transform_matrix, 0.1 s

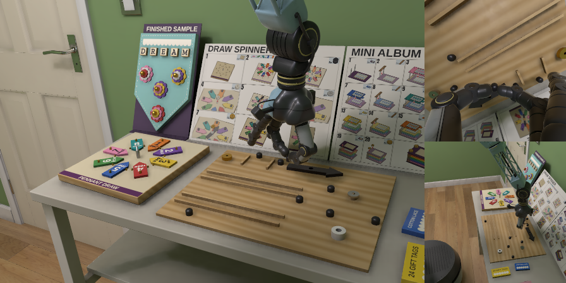R 723 -409 61, 6 5 -100, 64 76 7, 8, tips 0 -18 158, 30 111 167, 0 14 160, -30 113 166. Camera -135 -589 495, 84 36 -40, 36 -93 -8
matrix: -0.763 0.645 0.056 0.723 0.647 0.761 0.049 -0.409 -0.011 0.073 -0.997 0.061; gripper: 0.008; thumb: 0.000 -0.018 0.158; index: 0.030 0.111 0.167; middle: 0.000 0.014 0.160; ring: -0.030 0.113 0.166

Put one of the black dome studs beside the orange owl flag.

matrix: -0.785 0.617 0.054 0.736 0.620 0.783 0.051 -0.353 -0.011 0.073 -0.997 0.081; gripper: 0.000; thumb: 0.000 -0.016 0.157; index: 0.030 0.110 0.168; middle: 0.000 0.010 0.158; ring: -0.030 0.110 0.168
